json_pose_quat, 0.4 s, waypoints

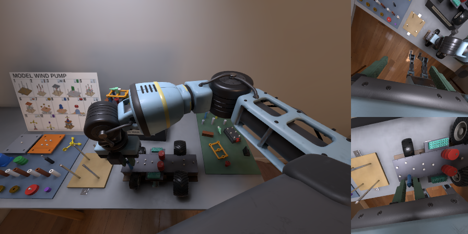R 429 59 119, 0 0 -100, -34 -94 0, 19. L 367 225 464, 0 0 -100, 0 -100 0, 110. Base. Head -20 45. Camera 190 -28 535, 66 -24 -71, -34 -94 0
{"right": {"position": [0.429, 0.059, 0.119], "rotation": [0.001, 0.985, -0.172, 0.000], "gripper": 0.019}, "left": {"position": [0.367, 0.225, 0.464], "rotation": [0.000, 1.000, 0.000, 0.000], "gripper": 0.110}, "base": [0.000, 0.000, 0.000], "head": [-0.348, 0.785]}

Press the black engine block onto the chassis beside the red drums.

{"right": {"position": [0.429, 0.043, 0.171], "rotation": [0.005, 0.986, -0.167, -0.001]}}
